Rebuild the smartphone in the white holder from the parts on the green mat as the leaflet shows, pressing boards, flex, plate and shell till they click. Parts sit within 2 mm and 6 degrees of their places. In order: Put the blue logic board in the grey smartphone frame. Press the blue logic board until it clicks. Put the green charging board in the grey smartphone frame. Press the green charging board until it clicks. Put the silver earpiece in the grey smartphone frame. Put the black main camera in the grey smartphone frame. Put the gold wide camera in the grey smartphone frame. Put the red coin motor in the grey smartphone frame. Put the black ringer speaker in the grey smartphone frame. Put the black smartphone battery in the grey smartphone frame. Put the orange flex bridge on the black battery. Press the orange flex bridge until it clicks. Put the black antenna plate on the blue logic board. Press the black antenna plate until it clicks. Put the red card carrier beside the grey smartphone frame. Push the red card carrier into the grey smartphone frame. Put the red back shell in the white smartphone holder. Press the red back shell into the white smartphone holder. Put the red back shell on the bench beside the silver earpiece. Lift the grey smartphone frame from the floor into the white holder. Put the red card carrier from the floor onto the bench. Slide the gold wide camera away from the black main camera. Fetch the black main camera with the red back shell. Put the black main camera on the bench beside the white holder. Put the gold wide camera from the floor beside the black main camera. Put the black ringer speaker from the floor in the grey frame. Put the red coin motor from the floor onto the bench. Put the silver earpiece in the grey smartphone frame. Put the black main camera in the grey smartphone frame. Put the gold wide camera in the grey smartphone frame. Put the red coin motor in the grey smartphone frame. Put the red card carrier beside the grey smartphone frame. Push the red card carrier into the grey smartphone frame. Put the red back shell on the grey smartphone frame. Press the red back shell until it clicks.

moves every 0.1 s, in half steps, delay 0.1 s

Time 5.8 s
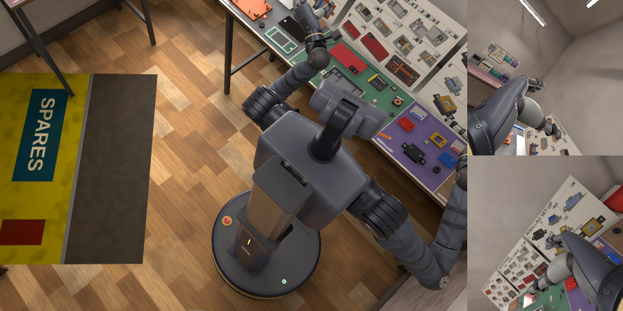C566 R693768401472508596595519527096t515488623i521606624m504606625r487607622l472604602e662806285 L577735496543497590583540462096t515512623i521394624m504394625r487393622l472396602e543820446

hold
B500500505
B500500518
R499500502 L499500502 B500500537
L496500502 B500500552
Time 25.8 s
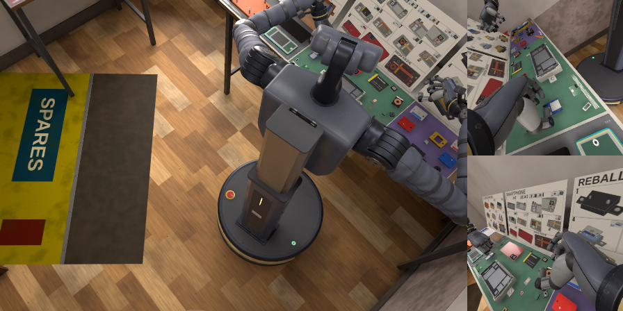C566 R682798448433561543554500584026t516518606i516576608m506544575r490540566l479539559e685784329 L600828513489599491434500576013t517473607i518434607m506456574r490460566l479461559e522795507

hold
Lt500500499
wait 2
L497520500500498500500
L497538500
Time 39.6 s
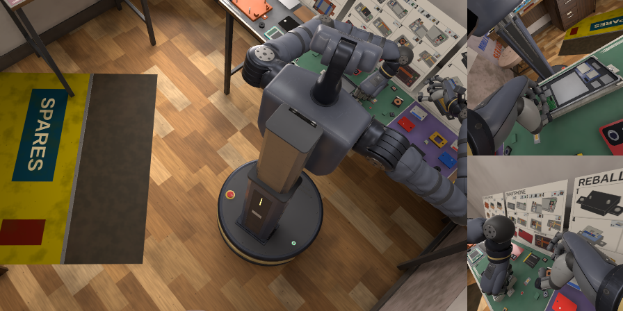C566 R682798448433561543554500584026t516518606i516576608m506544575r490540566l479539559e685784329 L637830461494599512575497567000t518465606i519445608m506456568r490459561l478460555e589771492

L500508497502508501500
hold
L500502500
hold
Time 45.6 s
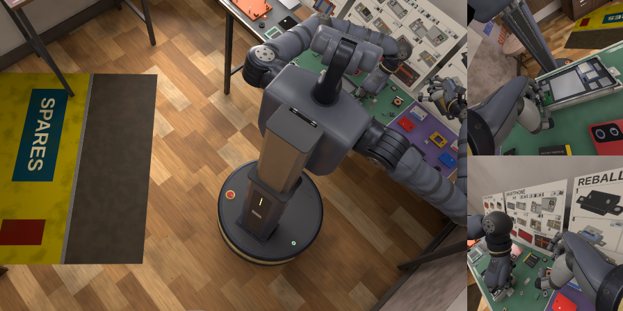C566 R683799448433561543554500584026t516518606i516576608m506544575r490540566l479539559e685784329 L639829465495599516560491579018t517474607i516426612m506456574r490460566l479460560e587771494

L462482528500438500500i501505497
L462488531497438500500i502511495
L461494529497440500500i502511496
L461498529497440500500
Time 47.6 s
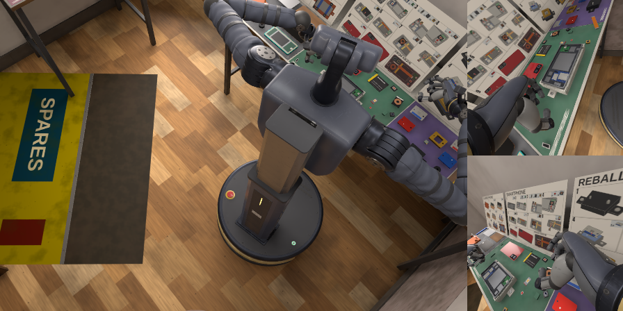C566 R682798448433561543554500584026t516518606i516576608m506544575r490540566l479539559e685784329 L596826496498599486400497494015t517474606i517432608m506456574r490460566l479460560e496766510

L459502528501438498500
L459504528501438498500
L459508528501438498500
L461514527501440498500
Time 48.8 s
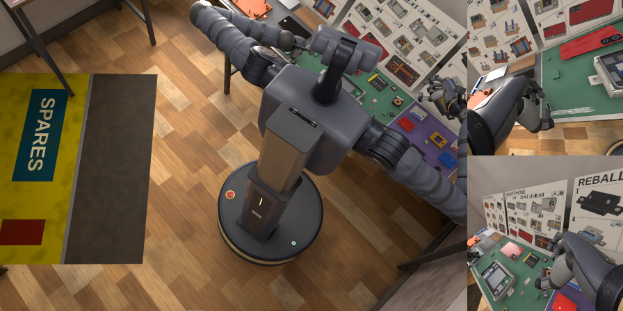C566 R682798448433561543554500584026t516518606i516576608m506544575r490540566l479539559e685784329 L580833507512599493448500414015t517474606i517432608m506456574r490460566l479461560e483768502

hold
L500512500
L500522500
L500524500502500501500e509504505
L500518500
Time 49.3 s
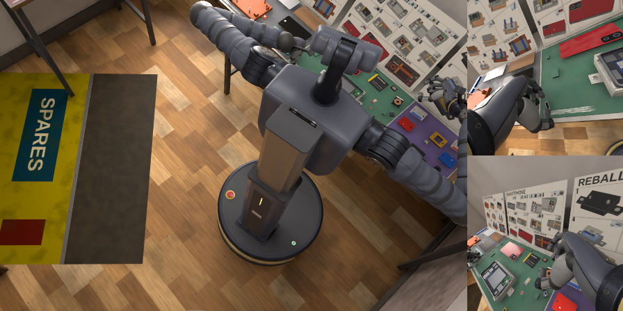C566 R682798448433561543554500584026t516518606i516576608m506544575r490540566l479539559e685784329 L580836507512599492448500414015t517474606i517432608m506456574r490460566l479460560e484769502

L500510500500500500500
hold
hold
hold
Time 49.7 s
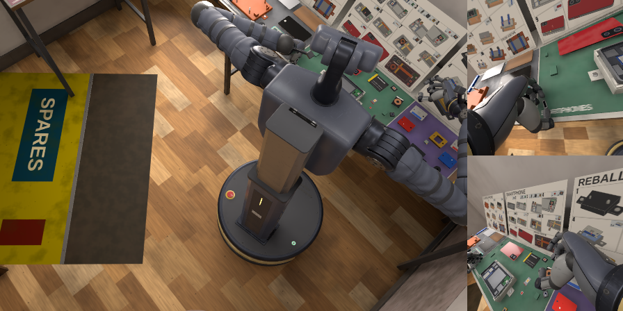C566 R682798448433561543554500584026t516518606i516576608m506544575r490540566l479539559e685784329 L580838507512599493448500414015t517474606i517432608m506456574r490460566l479461560e485769503

Lt501494500i501506500
Lt501492500
Lt501497500i501506500
Lt500499500
Lt500503499i500502498
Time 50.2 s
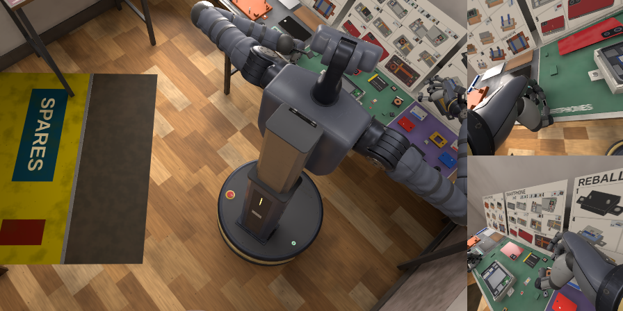C566 R682798448433561543554500584026t516518606i516576608m506544575r490540566l479539559e685784329 L580838507512599493448500414007t518469607i518437609m506456574r490460566l479461560e484769503

Lt500500498i500503498m500500497r500500498l500500498
Lr500500497
Lt500498499i500504499m500500497l501500497
Lm500500497r500500497
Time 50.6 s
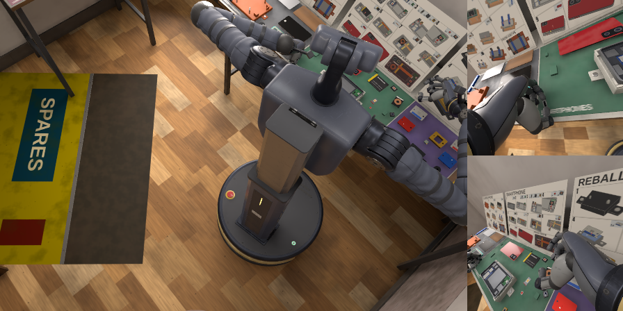C566 R682798448433561543554500584026t516518606i516576608m506544575r490540566l479539559e685784329 L580838507512599493448500414008t518471606i518439607m506456572r490460564l478460558e484769503

Lm500500497r500500497l501499498
Lm500500497l500500498
L500492500m500500497r500499498l500500498
L500478500
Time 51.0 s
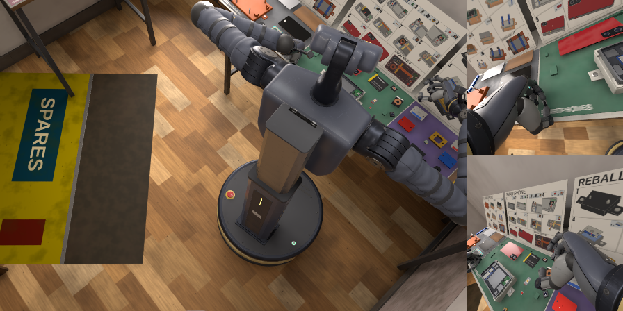C566 R682798448433561543554500584026t516518606i516576608m506544575r490540566l479539559e685784329 L580838507512599493448500414007t518470606i518439608m506456568r491460561l479460555e484769503

L500456500
L501430498i501504498r499499499l500499499
L514416491499506502500
L532416475495514503500
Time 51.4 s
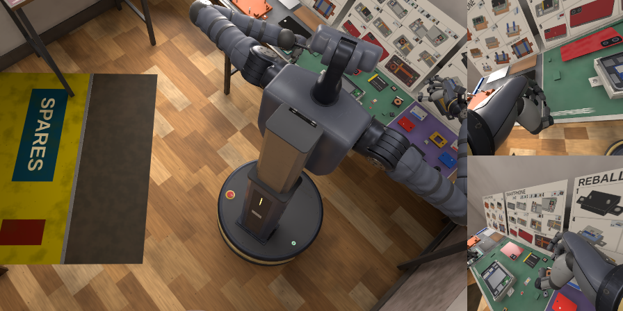C566 R682798448433561543554500584026t516518606i516576608m506544575r490540566l479539559e685784329 L581829507512599493449500414007t518470606i518439608m506456566r490459559l479460554e483766503

L557434457493520505500
L574462443493522505500
L585486434496522505500e609528548
L588504434496520505500e622530541
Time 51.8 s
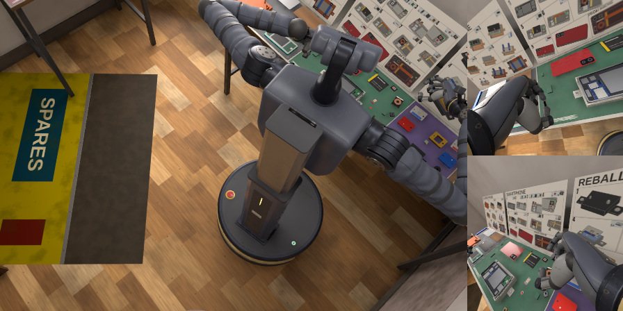C566 R682798448433561543554500584026t516518606i516576608m506544575r490540566l479539559e685784329 L591815498508599488438495422007t518470606i518439608m506456566r490459559l478459553e494767509

L578526441495520506500e605536526
L559554454495518503500e577540506
L535566469496514502500
L513560488
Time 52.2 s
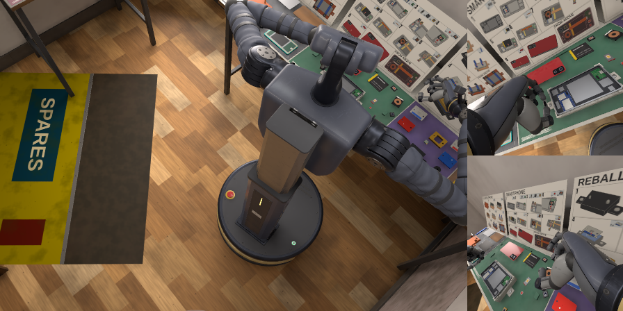C566 R683798448433561543554500584026t516518606i516576608m506544575r490540566l479539559e685784329 L607821486502599484427490432007t518470606i518439608m506456566r490459559l478459553e516774515

L501542498
hold
hold
hold
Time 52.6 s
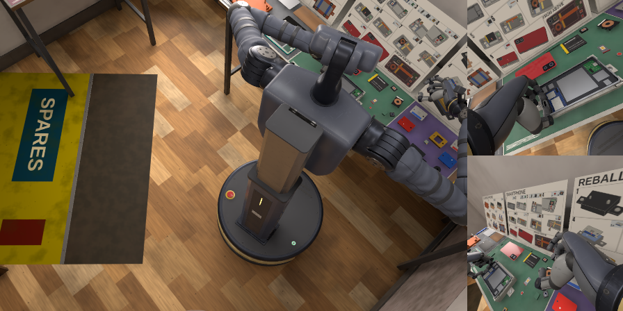C566 R682798448433561543554500584026t516518606i516576608m506544575r490540566l479539559e685784329 L609830484501598483425489434007t518470606i518439608m506456566r490459559l478459553e517779514

L500500500
L500502500
L500506500500498500500
L500506500500496500500
hold
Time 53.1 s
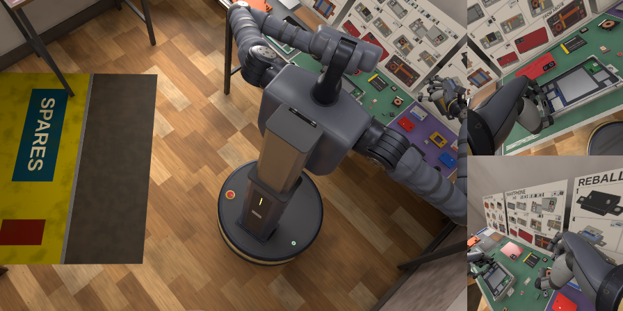C566 R682798448433561543554500584026t516518606i516576608m506544575r490540566l479539559e685784329 L609830484501599483426490434007t518470606i518439608m506456566r490459559l478459553e517779513

hold
hold
Lt500499500i500502499
Lt501500500i500501500
Lt500502500i500498500
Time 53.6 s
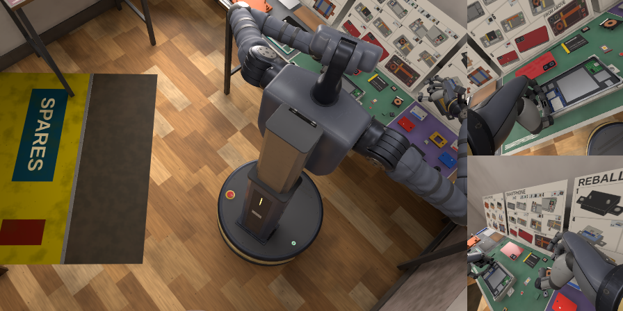C566 R682798448433561543554500584026t516518606i516576608m506544575r490540566l479539559e685784329 L609831484502598483427490433007t518470606i518439608m506456566r490459559l478459553e518780513

Lt500503500i500497500
Lt499503500i499495500m500500501r500500501l500500501
Lt499500500m500500504r500500502
Lm500500505r500500503l500500502
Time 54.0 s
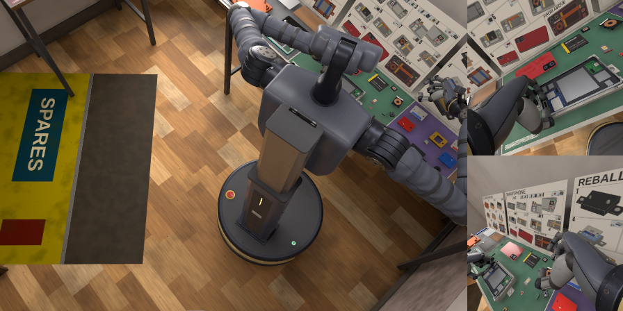C566 R682798448433561543554500584026t516518606i516576608m506544575r490540566l479539559e685784329 L609831484502598483427490433012t518473607i518436608m506456566r490459559l478459554e518780513

Lt500499500i500499500
Li500499500r500500502l500500502
hold
Lr500501501
R496506499497498495500t501508500i501492500 L497488503497500497500r500501501l501501500
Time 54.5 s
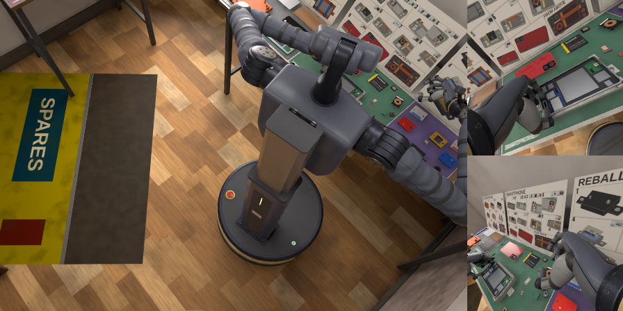C566 R682798448433561543554500584026t516518606i516576608m506544575r490540566l479539559e685784329 L609831484502599483427490433012t517472607i517434608m506456571r490459562l478459556e518780513

R490518496491496486500t501512500i501488500 L496468507492502491500l501501500
R483538493484494473500t501509500i501492500 L490450518483504480500m500500501r500500501l501501501
R475558489479490463500t500499499i500499499m500500499 L482438532474504469500m500500502r500500502
R472570489476488458500t499494500i500497500m501500500 L479430542466504462500m500500502l500500502
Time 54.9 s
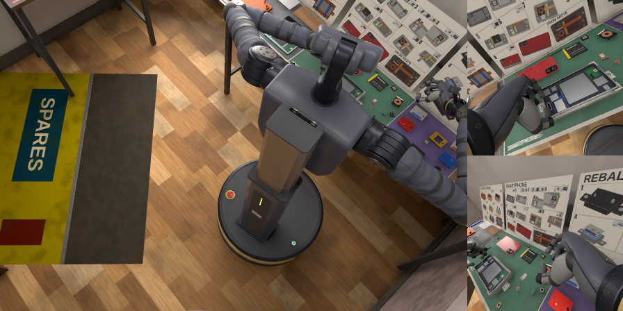C566 R681803447439570537552500586012t517528607i517566608m506544574r490540566l479539559e686783329 L609825486508597477425491435012t517472607i517434608m506456571r490460563l479460557e511776513

R472576489474488453500t500498500 L477426547463504460500m500500502r500500502
R472580489476488452500t500502500 L476428548465504461500l500500501
R474578490479488455500t500504500i500499500 L477432547465502464500
R478568491482490460500t500505500 L482440545468502467500
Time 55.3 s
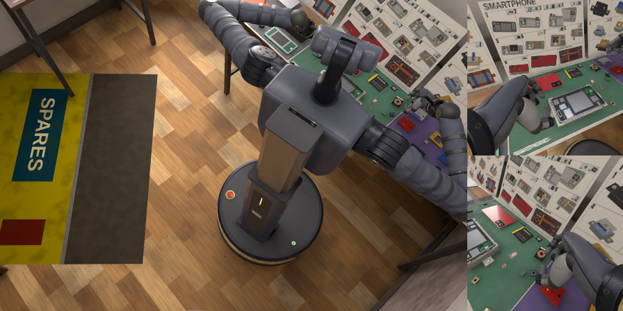C566 R676820444464592517544500590013t517526606i518564608m507544574r490540566l479539559e686786333 L605809494532583454421496439012t517472607i517434608m506456574r490460566l478460559e489766506

R484554494485492468500t500502499i500497498m499500499 L485452538473500473500l501501501
R490538496490496478500t501501500i500500499m499500500 L490466526479500481500
R496518499496498489500t500501499i500498499 L496484510
Rt500501501i499501501
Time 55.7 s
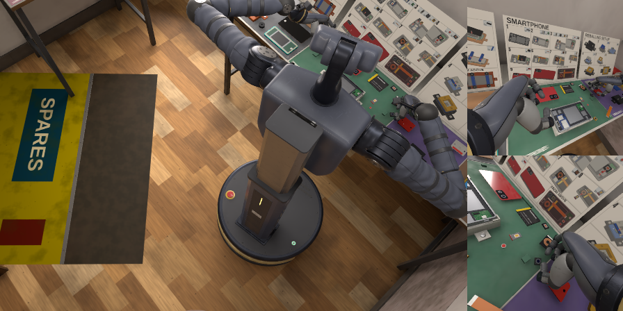C566 R673832442486599506539500592009t517529606i518562607m506544574r490540566l479539559e685792337 L602798501546564439420500439012t517472607i517434608m506456574r490460566l479461560e481762502

Ri500501501
hold
hold
R496510502
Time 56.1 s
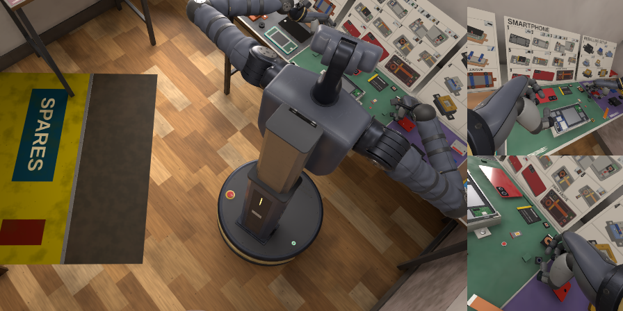C566 R673833442487599506538500592008t517530607i518563608m506544574r490540566l479539559e684793337 L602797501547563438420500440012t517472607i517434608m506456574r490460566l479461560e481762502

R492520503
R493522502499500502500
R497518500
R500512500
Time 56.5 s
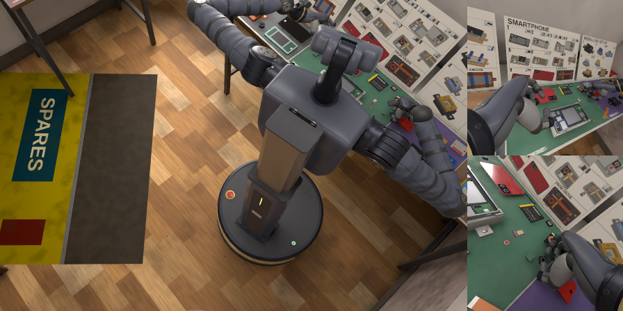C566 R671837442487599505538500592009t517530607i518563608m506544574r490540566l479539559e684794338 L602797501547563438420500440012t517472607i517434608m506456574r490460566l479461560e481762502

hold
hold
hold
Rt500502499i500499499
Rt500504499i500497499m500500498r500501498l500500499
